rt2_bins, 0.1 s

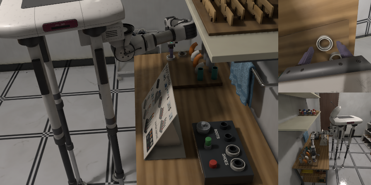R 616 396 66, 0 0 -100, 21 98 0, 76. Base. Camera 47 -1393 1091, 15 80 -58, 97 -23 -7

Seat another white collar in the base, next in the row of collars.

0 128 128 122 128 128 128 78 128 128 128
